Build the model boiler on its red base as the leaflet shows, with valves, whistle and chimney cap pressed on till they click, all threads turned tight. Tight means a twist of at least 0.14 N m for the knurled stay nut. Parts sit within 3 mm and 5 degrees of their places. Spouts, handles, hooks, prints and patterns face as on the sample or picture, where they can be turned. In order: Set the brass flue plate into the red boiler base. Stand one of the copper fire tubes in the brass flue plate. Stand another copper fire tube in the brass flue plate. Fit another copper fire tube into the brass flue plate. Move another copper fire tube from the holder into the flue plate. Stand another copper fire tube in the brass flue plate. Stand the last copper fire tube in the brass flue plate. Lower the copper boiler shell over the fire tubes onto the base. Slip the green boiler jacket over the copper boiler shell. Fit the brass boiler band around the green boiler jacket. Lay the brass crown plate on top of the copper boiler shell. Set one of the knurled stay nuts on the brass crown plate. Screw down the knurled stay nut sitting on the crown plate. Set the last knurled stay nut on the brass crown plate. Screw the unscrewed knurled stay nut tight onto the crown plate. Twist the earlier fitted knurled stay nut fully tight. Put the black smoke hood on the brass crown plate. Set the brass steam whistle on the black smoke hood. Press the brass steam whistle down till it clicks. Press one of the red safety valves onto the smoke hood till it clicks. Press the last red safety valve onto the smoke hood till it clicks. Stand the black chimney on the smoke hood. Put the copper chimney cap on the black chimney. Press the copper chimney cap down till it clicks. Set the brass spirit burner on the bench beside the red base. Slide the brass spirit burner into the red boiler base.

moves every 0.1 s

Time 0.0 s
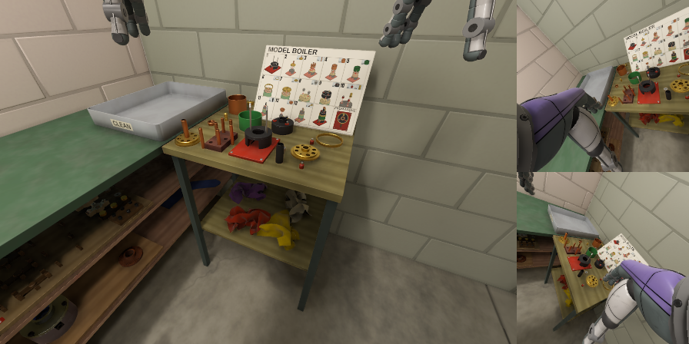C537 R547508327500600500476500597096t515488623i521606624m504606625r487607622e604485254 L456505334500600500524500403096t515512623i521394624m504394625r487393622e412493266 E486537

hold
B502501498
B507504494
B513509487
B521514481
B528518474
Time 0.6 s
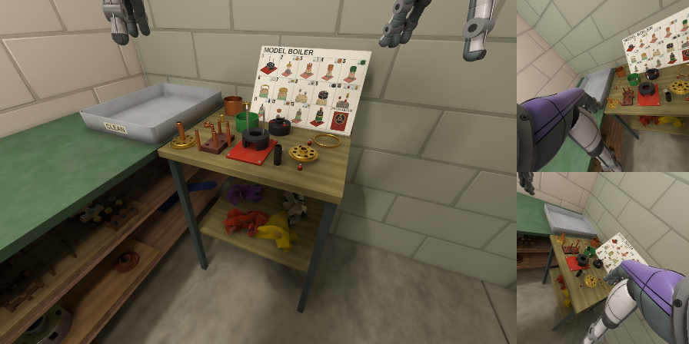C537 R547508327500600500476500597096t515488623i521606624m504606625r487607622e604485254 L456505334500600500524500403096t515512623i521394624m504394625r487393622e412493266 E486537

B535522468
B541526462
B545528458
B549531454
B555533449
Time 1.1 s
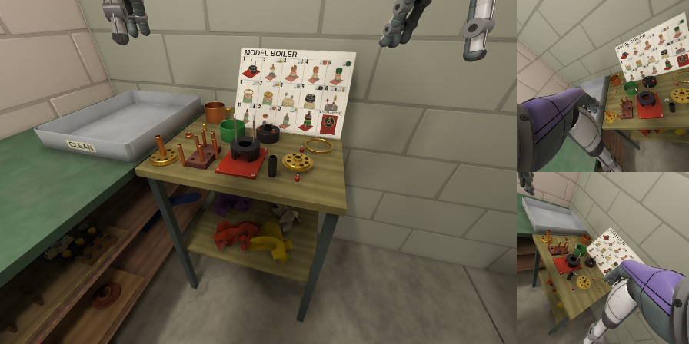C537 R547508327500600500476500597096t515488623i521606624m504606625r487607622e604485254 L456505334500600500524500403096t515512623i521394624m504394625r487393622e412493267 E486537

B558535447
B561537444
B560537444
B562537443
B561536444
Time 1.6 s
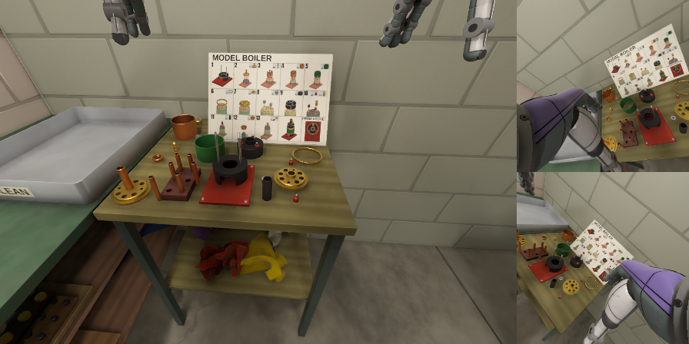C537 R547507327500600500476500597096t515488623i521606624m504606625r487607622e604485254 L456505334500600500524500403096t515512623i521394624m504394625r487393622e413493267 E486537

B559535446
B556534448
B554533450
B549531454
B545528458
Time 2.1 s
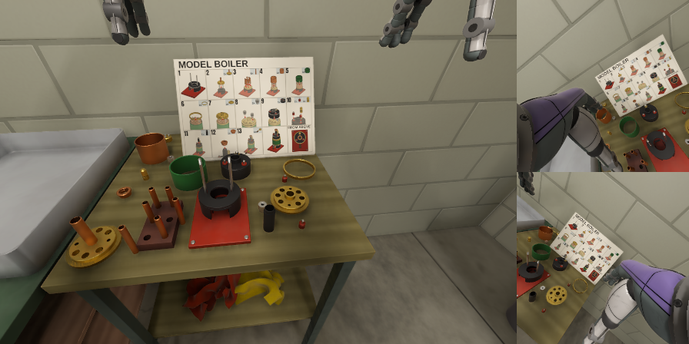C537 R547508327500600500476500597096t515488623i521606624m504606625r487607622e604485254 L456505334500600500524500403096t515512623i521394624m504394625r487393622e413493266 E486537

B540525462
B533521469
B527518475
B521514481
B513509487
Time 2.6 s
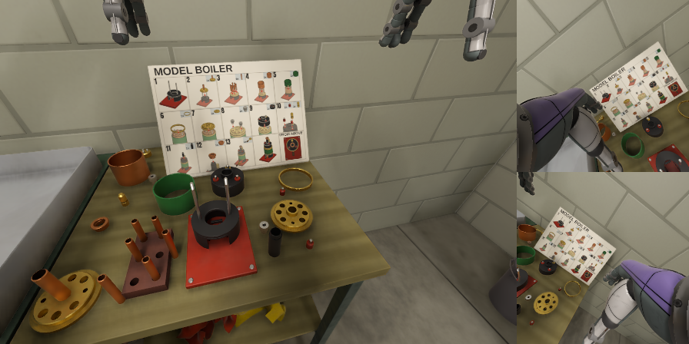C537 R547508327500600500476500597096t515488623i521606624m504606625r487607622e604485254 L456505334500600500524500403096t515512623i521394624m504394625r487393622e413493266 E486537

B506504494
hold
hold
hold
hold
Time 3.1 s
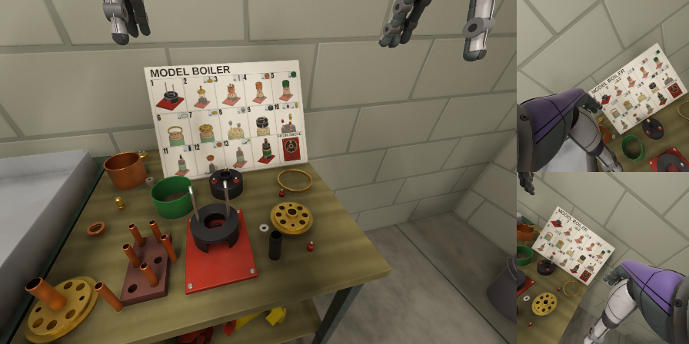C537 R547508327500600500476500597096t515488623i521606624m504606625r487607622e604485254 L456505334500600500524500403096t515512623i521394624m504394625r487393622e412493266 E486537

hold
hold
hold
R500496500e500496499 L500495500e502505507
R500488499e500489498 L500487499e505509514
R500479499e499481498 L501479499e510507518
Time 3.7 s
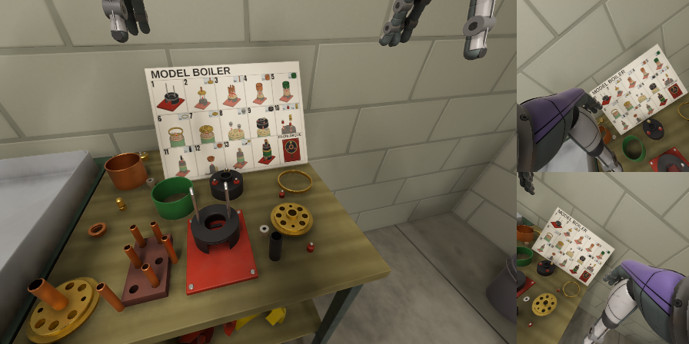C537 R547507327500600500476500597096t515488623i521606624m504606625r487607622e604485254 L456504334500600500524500403096t515512623i521394624m504394625r487393622e413497269 E486537

R500475499e499477498 L500475499e513502516
R500474500e498476498 L500475500e514498514
R500480501e499479499 L500481501e511497510
R500488502e501484500 L500489502e506496506
hold
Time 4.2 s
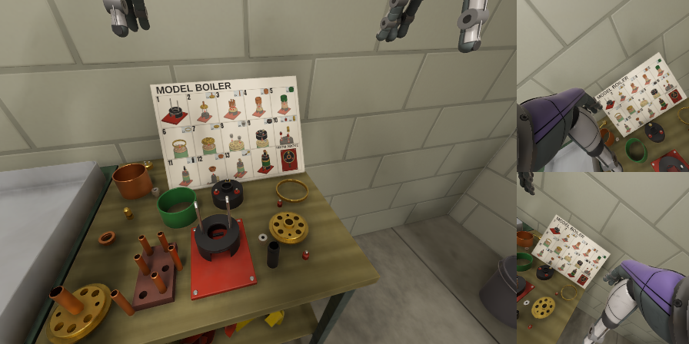C537 R546506329500600500476500597096t515488623i521606624m504606625r487607622e602484256 L456504336500600500524500403096t515512623i521394624m504394625r487393622e418506278 E486537

R500501501
hold
L500499500
hold
L498502498500502500500
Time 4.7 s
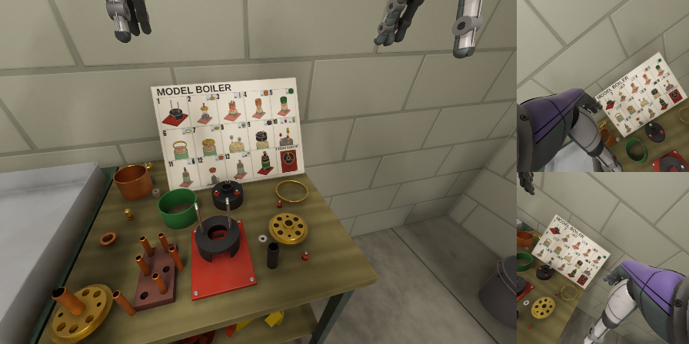C537 R546507330500600500476500597096t515488623i521606624m504606625r487607622e603484256 L455505337500600500524500403096t515512623i521394624m504394625r487393622e418507278 E486537

L494508494500506500500e484505493
L489514490500511500500e473507487
L484519487500516500500e464508480
L482522485500518500500e461512476
L482523484500519500500e464514476
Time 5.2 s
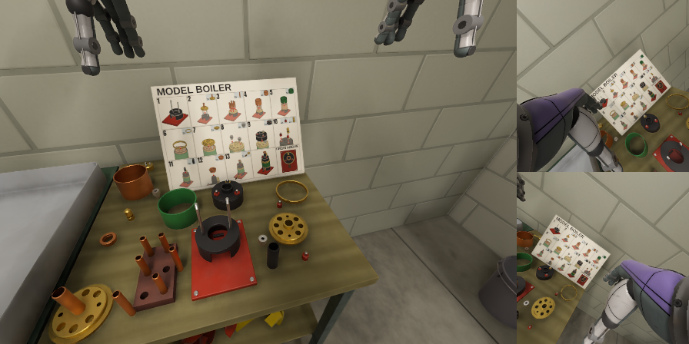C537 R546507330500600500476500597096t515488623i521606624m504606625r487607622e603484256 L449513331499600500500500400096t515512623i521394624m504394625r487393622e405510270 E486537

L483523485499518499500e470520480
L483522485499518499500
L482523485500518500500
L482524484500519500500
L482523484500519500500
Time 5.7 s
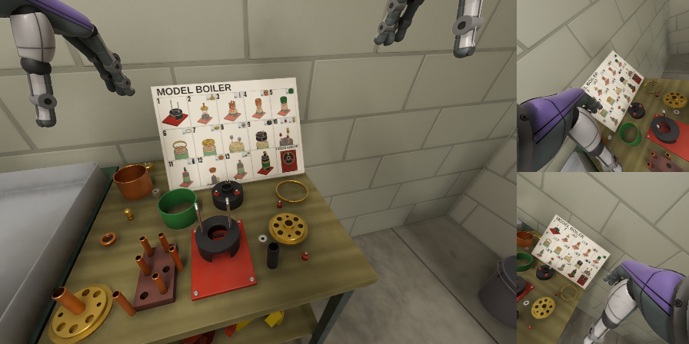C537 R546507330500600500476500597096t515488623i521606624m504606625r487607622e603484256 L440525323500600501468500405096t515512623i521394624m504394625r487393622e391522260 E486537

L482522485499519500500
L482523485499518500500
L483524485499518500500
L483523484500519500500
L482523485500519500500
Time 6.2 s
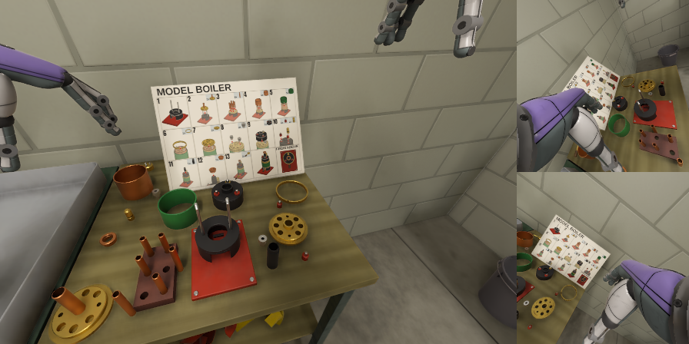C537 R546507330500600500476500597096t515488623i521606624m504606625r487607622e603484256 L431537315500600500439500421096t515512623i521394624m504394625r487393622e383533250 E486537

L482523485500519500500
L482523485499518500500
L483523485499518500500
L484521486500517500500
L486518488500515500500
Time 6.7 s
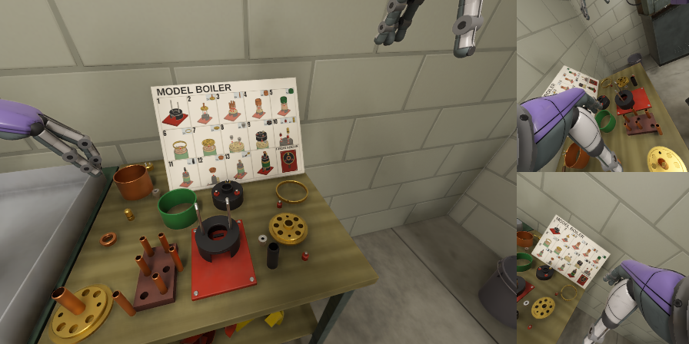C537 R546507330500600500476500597096t515488623i521606624m504606625r487607622e603484256 L422548307500600501417500444096t515512623i521394624m504394625r487393622e379540240 E486537

L490514491500511500500
L493509494499507500500
L497504497
L499501499500501500500
hold
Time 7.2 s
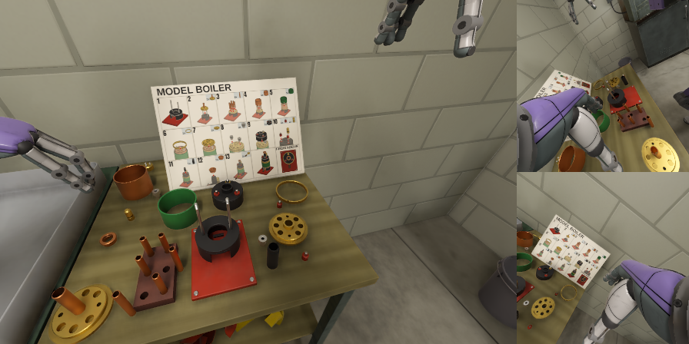C537 R546507330500600500476500597096t515488623i521606624m504606625r487607622e603484256 L420551305500600500413500451096t515512623i521394624m504394625r487393622e378542237 E486537

hold
hold
R504501500
R511502500500500501500
R519503499e510509493
R526505499499500502500e513513490
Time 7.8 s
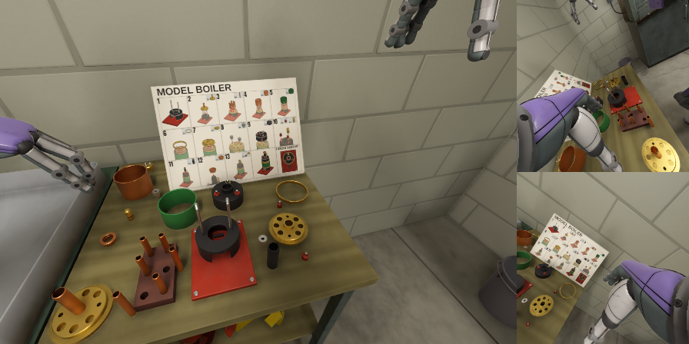C537 R552508329499600500476500597096t515488623i521606624m504606625r487607622e605487255 L420551305500600500413500451096t515512623i521394624m504394625r487393622e378542237 E486537

R531508498499500503500e516518489
R535514499499499504500e519525489
R536519498499497505500e520530490
R534525498498494506500e520535493
R529530498497492506500e519539497
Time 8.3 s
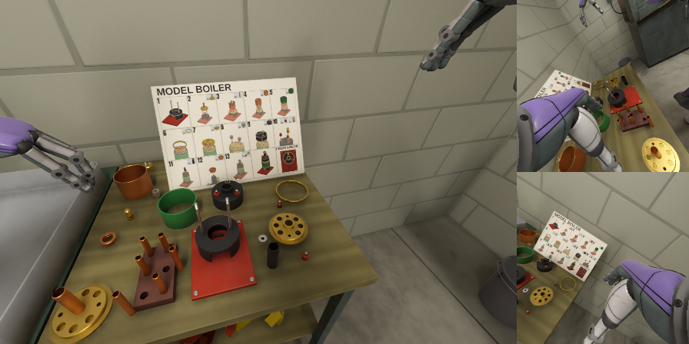C537 R568517328489599497470499595096t515488623i521606624m504606625r487607622e615500250 L420551305500600500413500451096t515512623i521394624m504394625r487393622e378542237 E486537

R521534500497489506500e515541503
R511538502498486506500e512544508 Le499497499
R500540504499482506500e508545514
R488539506500479505500e503541521
R477538507500476504500e499539528 L500500500
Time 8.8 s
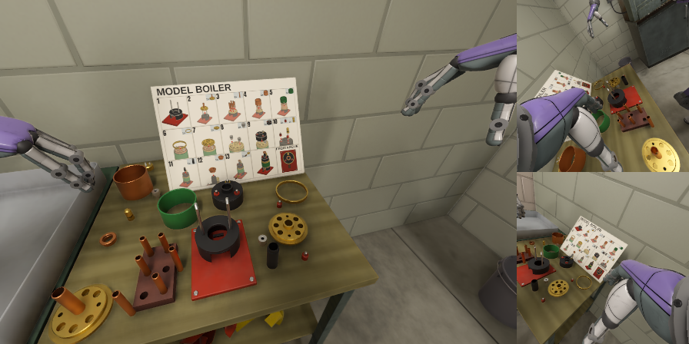C537 R569536330481598491443497582096t515488623i521606624m504606625r487607622e620523255 L420551305500600500413500451096t515512623i521394624m504394625r487393622e377541237 E486537

R467534507501474502500e494537533
R459529507503473501500e488531537 Le499498499
R455522506505472500500e484522538
R452516504506472498500e482514537
R452512503506472497500e479507537
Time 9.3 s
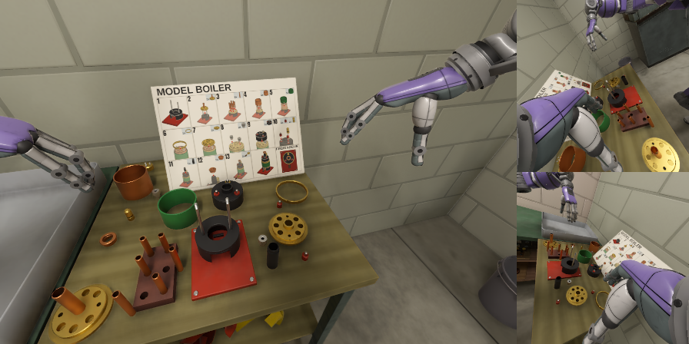C537 R548549333487599489411493545096t515488623i521606624m504606625r487607622e614536273 L420551305500600500413500451096t515512623i521394624m504394625r487393622e377540236 E486537

R456509501507475496500e479501533 Le501503502
R461506499507477496500e479497530
R466504498507480496500e482496524
R471502497506483496500e483493521
R478501497505486496500e487492515
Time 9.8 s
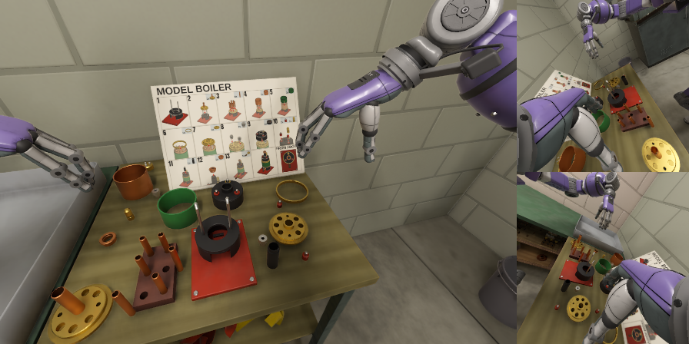C537 R530551332497600497400498509096t515488623i521606624m504606625r487607622e604535287 L420551305500600500413500451096t515512623i521394624m504394625r487393622e378541237 E486537

R484501498503490497500e490493511
R490500499502494498500
hold
hold
hold
hold
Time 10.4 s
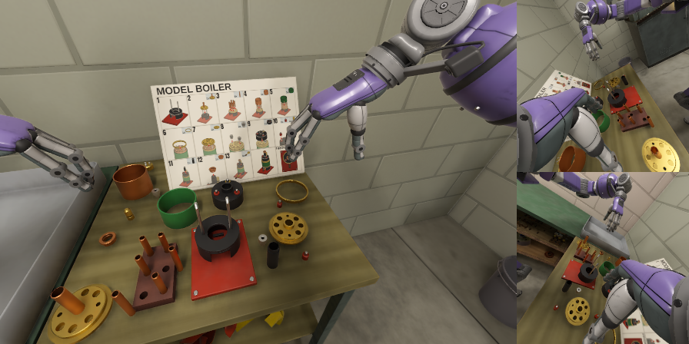C537 R527551332500600500400500502096t515488623i521606624m504606625r487607622e601533291 L420551305500600500413500451096t515512623i521394624m504394625r487393622e378541237 E486537

hold
E511508
E532524
E553541
E559545
E544534
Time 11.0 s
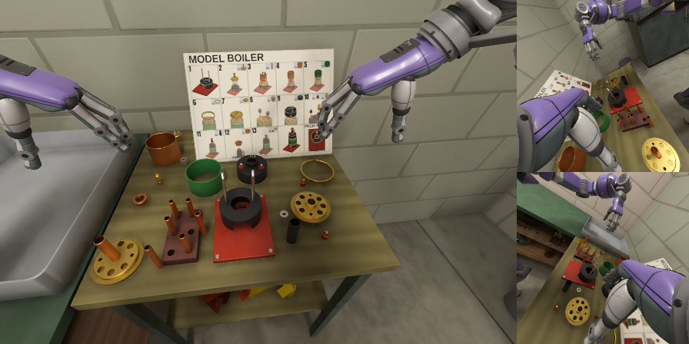C544 R543548327500600500402500518096t515488623i521606624m504606625r487607622e609530274 L433548318500600500406500466096t515512623i521394624m504394625r487393622e380538257 E495544

hold
hold
hold
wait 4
Lr500502500
Li501500500m501500500r500520501
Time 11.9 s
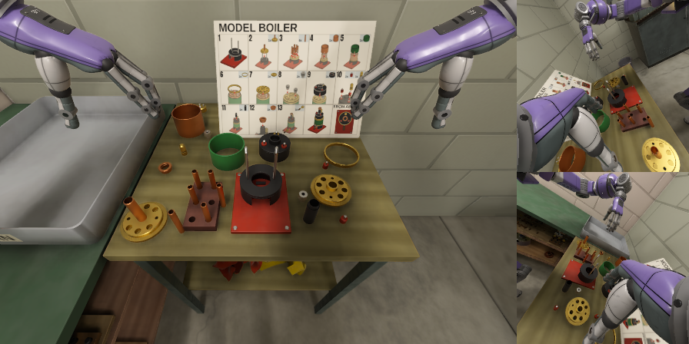C548 R551547323500600500404500526096t515488623i521606624m504606625r487607622e612529265 L441547323500600500403500474096t515512623i521394624m504394625r488394622e383537268 E500548

Li502500500r501552487
Li502500500m502500500r502561457
Lr502539448
Lr502512463
Lr501501488
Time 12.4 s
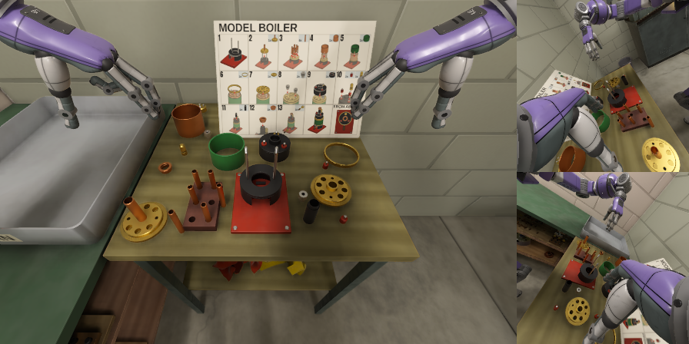C548 R551547323500600500404500526096t515488623i521606624m504606625r487607622e612529265 L441547323500600500403500474096t515512623i523394624m506394625r490460571e383537268 E500548

Lr500500495
L500501500t500497501i500506501m500503500
L499504498500497500500t500492501i500511501m500508500
L499508496500494500500t500488501i501514500m500512500
L498511494500491500500t500488500i501512500m500512500
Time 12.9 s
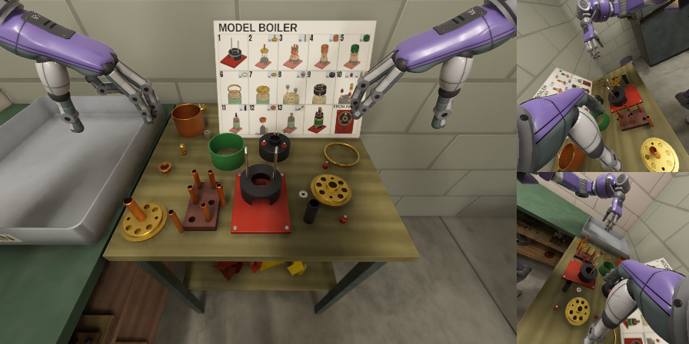C548 R551547323500600500404500526096t515488623i521606624m504606625r487607622e612529265 L440549323500600500405500470085t515504624i523406625m506402625r490460566e382538266 E500548

L498514493500489500500t500489500i500512500m500512500
L498515492500488500500t500488500i500513500m500512500
L497515492500487500500t500486500i500512500m500512500
L497515492500488500500t500488500i500512500m500512500
L497515492500488500500t500490500i500505500m500512500
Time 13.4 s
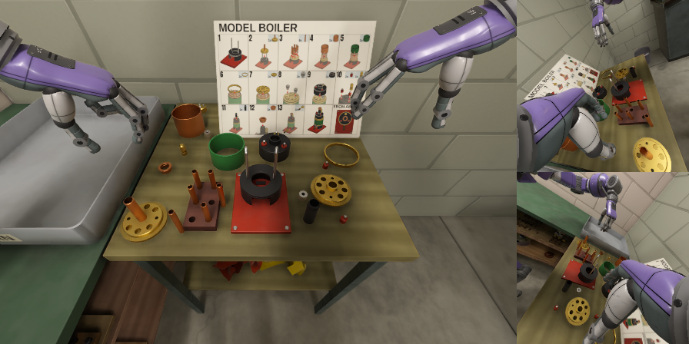C548 R551547323500600500404500526096t515488623i521606624m504606625r487607622e612529265 L439556319500600500413500451045t515484624i524426625m506422625r490460566e377538256 E500548

L498515492500488500500t500491500i500505500m500505500
L498515492500488500500t500497500m500505500
L498515492500488500500t500497500i500502500
L497516492500487500500t501490498i499506499m500507498r500500499
L497515492500487500500t500499500i499500500m500501500r500499500
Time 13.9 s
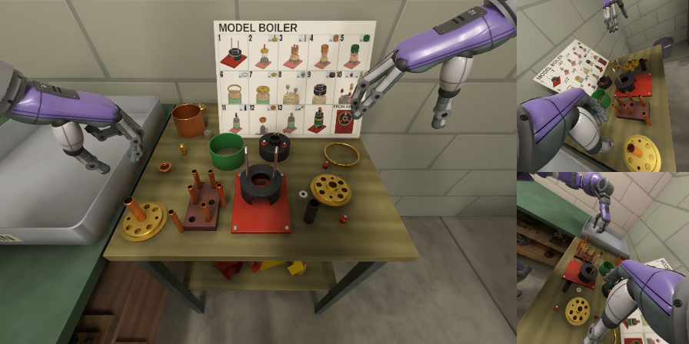C548 R551547323500600500404500526096t515488623i521606624m504606625r487607622e612529265 L438564315500600500425500433028t515474624i524432625m506432625r490460566e373536246 E500548

L497515492500488500500t500501500i500499500r501500500
L498515492500488500500r500500501
L498516492500488500500
L497515492500488500500i500499500
L497515492500488500500
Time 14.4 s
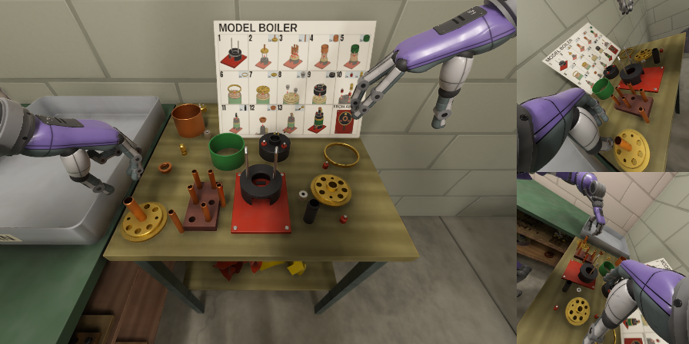C548 R551547323500600500404500526096t515488623i521606624m504606625r487607622e612529265 L437572311500600500442500419029t515475624i524431625m506431625r490460567e371533238 E500548

L498514494500489500500
L498513495500490500500
L499510496500494500500
L499507498
L500504499
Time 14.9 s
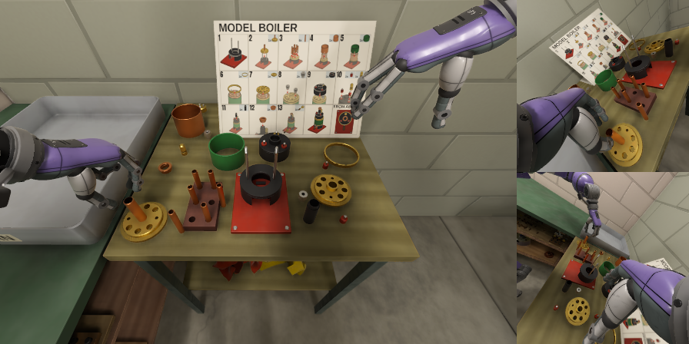C548 R551547323500600500404500526096t515488623i521606624m504606625r487607622e612529265 L436578308500600500453500412030t515475624i523431625m506431625r490460567e371531235 E500548

hold
hold
hold
L500505500
L500511500
L500516500
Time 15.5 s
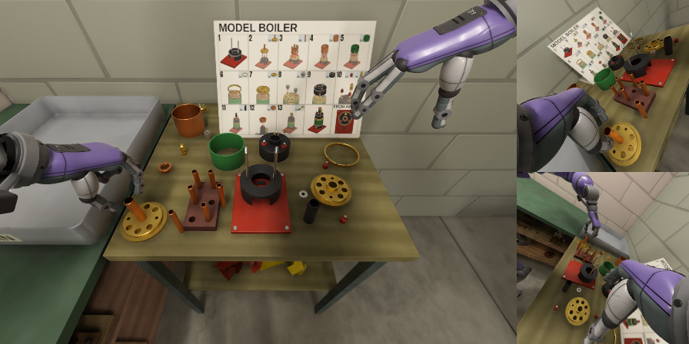C548 R551547323500600500404500526096t515488623i521606624m504606625r487607622e612529265 L436580308500600500453500412030t515475624i523431625m506431625r490460567e371531234 E500548

L500517500
L500515500
L500511500
hold
Lt500498500i500502500m500503500
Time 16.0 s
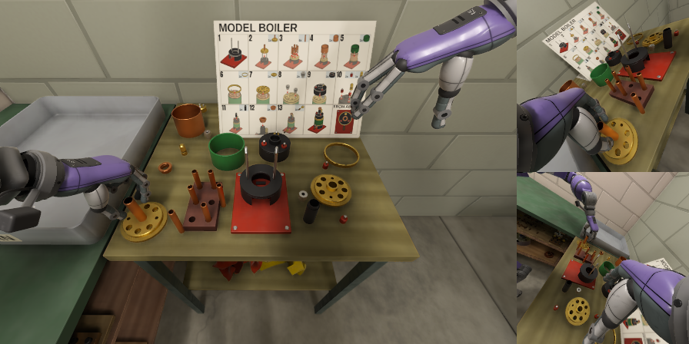C548 R551547323500600500404500526096t515488623i521606624m504606625r487607622e612529265 L436587308500600500453500412030t515475624i523431625m506431625r490460567e371533235 E500548

L500500500t500496500i500504500m500505500
L500500500500501500500i500504500m500505500
Lt500496500i500504500m500505500
Lt500497500i500504500m500505500
Lt500497500i500504500m500505500
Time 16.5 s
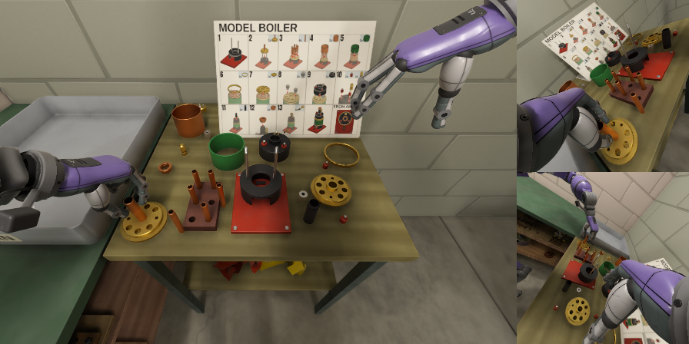C548 R551547323500600500404500526096t515488623i521606624m504606625r487607622e612529265 L436587308500600500452500412018t515470624i523436625m506438625r490460567e371533235 E500548

Lt500497500i500505500m500505500
Lt499497500i500505500m500500499
L500500500t499496500i500505500
Lt500498499i500502499m500504498r500500499
Lt501492497i499504498m500507498r500500497
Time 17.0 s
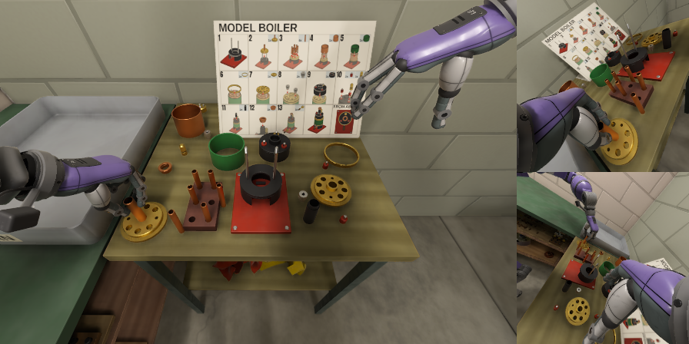C548 R551547323500600500404500526096t515488623i521606624m504606625r487607622e612529265 L436586308500600500452500412012t515467624i524440626m506441625r490460566e371533235 E500548

Lt502487495i498506497m500509497
Lt502487496r500500497
L500498500i499506498r500500497
L501491500r500500497
L503481502r500500497
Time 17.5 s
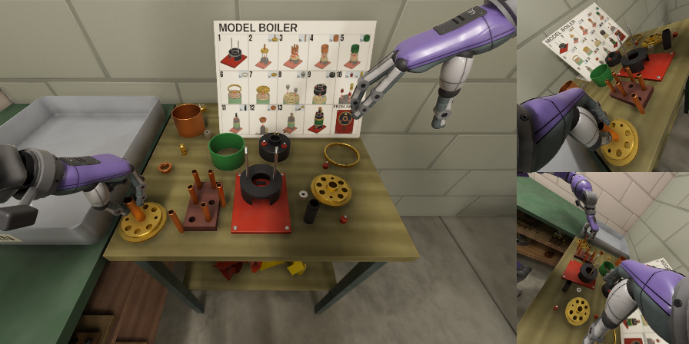C548 R551547323500600500404500526096t515488623i521606624m504606625r487607622e612529265 L436585308500600499452499412010t516467624i524441625m506442625r490460561e371533235 E500548

L510467507t501486496i499507498r500499497
L518457512t501484495i498508498m499508497r500499497e506511529
L527454517500501500500t501482494i498509497m499509497e511515545
L533456519m499509496r500499498
L539461518
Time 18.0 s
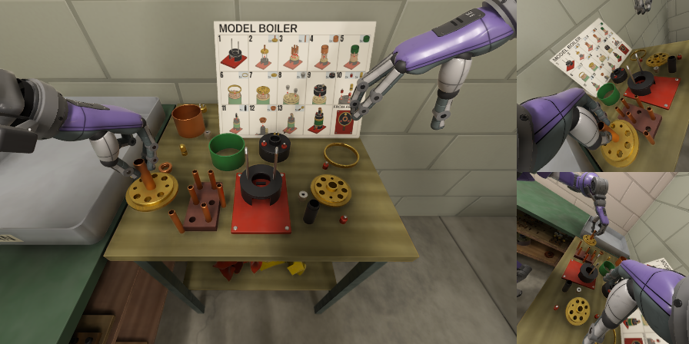C548 R551548323500600500404500526096t515488623i521606624m504606625r487607622e612529265 L448565315500600500452499413009t516466624i523441625m505443626r490458557e375538252 E500548

L542464516r500499499
L547468514
L550472512500501500500
L551475511
L550476510
